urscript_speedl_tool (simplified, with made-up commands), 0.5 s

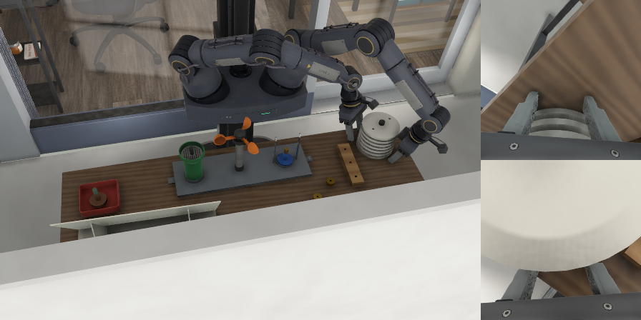R 425 1259 1175, 24 95 -20, -62 0 -79, 55. L 551 1259 1074, -25 95 19, -62 0 -79, 55. Base. Camera 1262, 1 77 64, 100 -1 0

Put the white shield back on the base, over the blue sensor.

right: speedl(in_tool([0.029, 0.000, 0.008, 0.00, 0.03, -0.01]), a=5)
right: rq_move(127)
left: speedl(in_tool([-0.029, -0.001, 0.013, -0.01, -0.03, -0.01]), a=5)
left: rq_move(127)
set_base([0.000, 0.000, 0.000])
